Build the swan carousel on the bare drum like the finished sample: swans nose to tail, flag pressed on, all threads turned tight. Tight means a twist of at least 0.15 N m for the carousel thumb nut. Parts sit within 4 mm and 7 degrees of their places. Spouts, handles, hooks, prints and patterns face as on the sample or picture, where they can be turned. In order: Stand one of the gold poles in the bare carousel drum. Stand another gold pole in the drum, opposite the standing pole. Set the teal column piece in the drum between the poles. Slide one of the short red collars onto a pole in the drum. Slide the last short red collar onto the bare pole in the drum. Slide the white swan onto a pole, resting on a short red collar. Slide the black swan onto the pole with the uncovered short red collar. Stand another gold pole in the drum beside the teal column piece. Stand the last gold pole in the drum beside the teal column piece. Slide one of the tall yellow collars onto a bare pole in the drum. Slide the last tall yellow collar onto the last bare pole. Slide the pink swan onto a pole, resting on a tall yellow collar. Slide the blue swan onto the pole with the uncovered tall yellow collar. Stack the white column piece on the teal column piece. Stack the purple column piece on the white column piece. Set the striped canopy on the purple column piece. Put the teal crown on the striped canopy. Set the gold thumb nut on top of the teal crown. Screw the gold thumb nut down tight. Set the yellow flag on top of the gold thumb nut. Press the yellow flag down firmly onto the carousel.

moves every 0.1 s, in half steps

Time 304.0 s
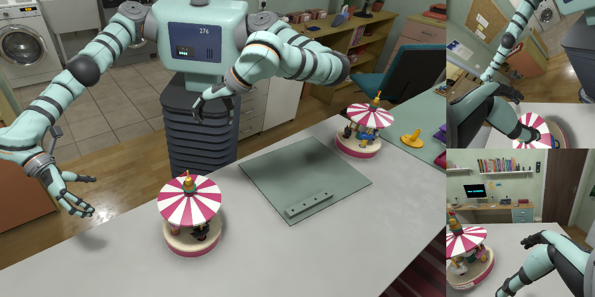C541 R418633353569570522527503404081t513489603i518589604m503590606e395590436 L493598385500600500598500482060t513497605i520425606m505424606e571577419

hold
hold
hold
hold
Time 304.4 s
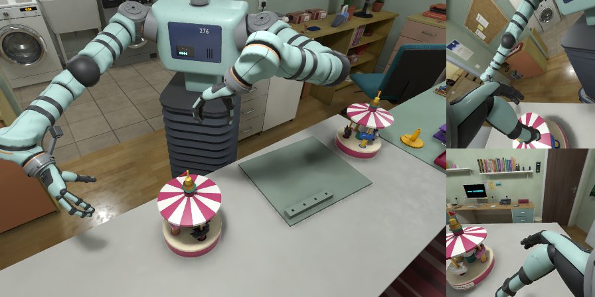C541 R418633353569570522527503404081t513489603i518589604m503590606e395590436 L493598385500600500598500482060t513497605i520425606m505424606e571577419

done
